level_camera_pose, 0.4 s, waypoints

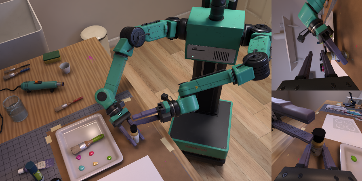R -68 908 601, 57 50 -65, -75 0 -66, 31. L -69 822 638, -96 0 -29, 0 100 0, 30. Camera 934, -6 72 70, 100 8 0
R483727400557550435425500434031 L483705409404500471500600500030

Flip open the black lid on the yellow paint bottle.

R483727400557550435425500434020 L483705409404502471501600501029
